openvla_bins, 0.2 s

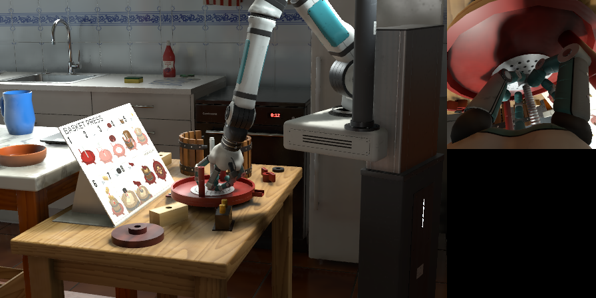R -20 114 1883, -27 82 50, -69 -53 50, 54, tips 0 -1 142, 26 -8 108, 29 39 145, -38 39 147, -25 -9 108. Base. Camera 578, -2 -97 -23

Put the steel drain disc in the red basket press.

128 128 128 128 128 128 97 128 128 128 128 128 128 129 130 128 128 128 128 128 128 128 128 128 128
